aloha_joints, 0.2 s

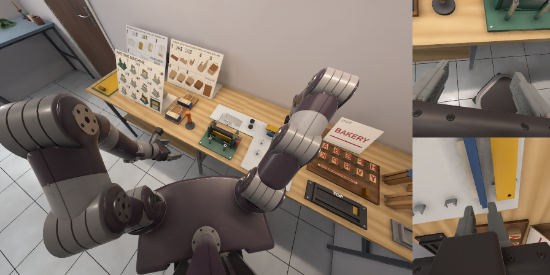R joints 43 44 4 94 -25 39 -75, 344 -540 92, -18 -20 -96, 78 -63 -1, 22. L joints 10 -8 48 130 104 35 16, 326 110 131, 36 -50 -79, -80 -60 1, 94. Torso joints 696. Base. Camera 8 -11 748, 50 -7 -86, -15 -99 0
[0.173, -0.135, 0.830, 2.277, 1.813, 0.604, 0.284, 1.00, 0.758, 0.775, 0.073, 1.649, -0.441, 0.679, -1.304, 0.23, 0.696, 0.000, 0.000, 0.000]

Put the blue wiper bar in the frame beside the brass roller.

[0.173, -0.135, 0.829, 2.278, 1.813, 0.604, 0.285, 1.00, 0.752, 0.786, 0.079, 1.644, -0.454, 0.669, -1.284, 0.23, 0.696, 0.000, 0.000, 0.001]
